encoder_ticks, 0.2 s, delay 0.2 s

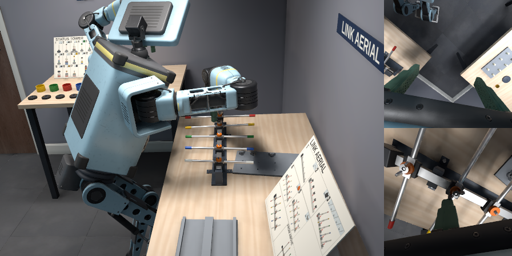R joints 123 27 -95 116 91 -86 -101, 415 -72 874, -1 -1 -100, 18 -98 1, 0. L joints 43 117 25 125 135 -103 44, 289 356 1136, 0 0 -100, 0 100 0, 110. Torso joints 363. Base. Camera -296 -1437 1628, 36 81 -46, 90 -43 -7
3443,2355,971,3370,3082,1065,894,0,2542,3374,2335,3475,3584,879,2545,110,363,0,0,2048

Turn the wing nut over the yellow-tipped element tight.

3439,2369,973,3299,3079,1064,485,0,2541,3374,2335,3476,3583,881,2546,110,364,0,0,2048
